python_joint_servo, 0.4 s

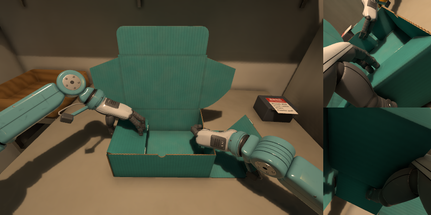R joints 38 44 -36 123 35 -41 -54, 567 -140 79, 91 -1 -40, 3 100 3, 0, tips 17 39 125, 21 52 126, 5 53 124. L joints 79 36 -59 83 103 -74 -47, 549 115 82, 1 -14 -99, -6 99 -14, 72, tips 15 -5 125, 21 -91 126, 4 -92 125. Torso joints 242. Base. Head 0 36. Camera 182 1 450, 81 0 -58, 0 -100 0
right.servo_j([0.657, 0.770, -0.631, 2.154, 0.612, -0.709, -0.934])
right.gripper.move(0.000)
right.move_thumb(0.017, 0.039, 0.125)
right.move_index(0.021, 0.052, 0.126)
right.move_middle(0.005, 0.053, 0.124)
left.servo_j([1.378, 0.631, -1.024, 1.456, 1.790, -1.284, -0.827])
left.gripper.move(0.072)
left.move_thumb(0.015, -0.005, 0.125)
left.move_index(0.021, -0.091, 0.126)
left.move_middle(0.004, -0.092, 0.125)
torso.move(0.242)
base.move(0.000, 0.000, 0.000)
head.move(-0.001, 0.622)

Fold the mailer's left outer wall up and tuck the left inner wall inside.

right.servo_j([0.616, 0.784, -0.636, 2.132, 0.591, -0.614, -0.975])
right.move_thumb(0.016, 0.054, 0.120)
right.move_index(0.020, 0.043, 0.122)
right.move_middle(0.005, 0.051, 0.123)
left.servo_j([1.413, 0.601, -1.076, 1.442, 1.723, -1.328, -0.794])
left.gripper.move(0.061)
left.move_thumb(0.015, -0.011, 0.125)
left.move_index(0.021, -0.085, 0.126)
left.move_middle(0.004, -0.087, 0.125)
head.move(-0.001, 0.624)
